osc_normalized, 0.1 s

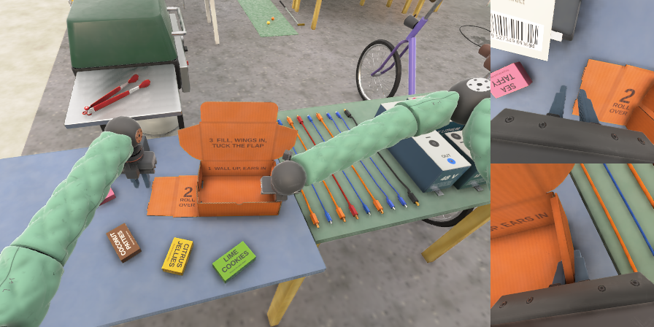R 723 -175 22, 39 -24 -89, -53 -85 0, 9. L 952 175 52, 0 0 -100, -52 -85 0, 23. Base. Camera 351 241 759, 53 -41 -75, -57 -82 5

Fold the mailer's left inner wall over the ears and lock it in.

[0.000, 0.000, 0.000, 0.000, 0.000, 0.000, 1.00, -0.002, -0.002, -0.033, 0.000, 0.000, 0.000, 0.92, 0.000, 0.000, 0.000]
